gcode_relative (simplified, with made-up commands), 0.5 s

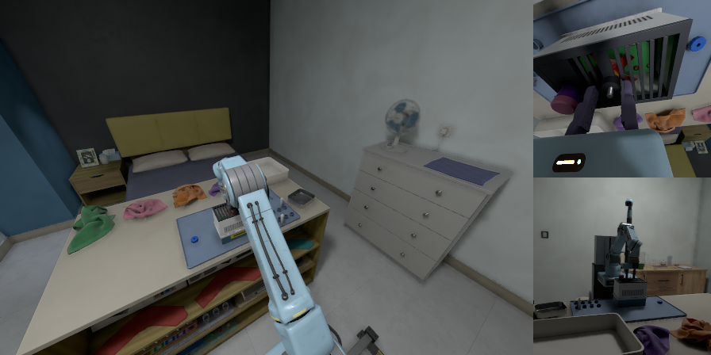R 686 -58 181, 0 0 -100, 2 100 0, 35. Base. Camera 18 138 728, 74 -44 -50, -51 -86 0

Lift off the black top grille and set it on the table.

G91 G1 X0.3 Y-2.1 Z-3.5 A0.0 B0.0 C0.0 S0.3
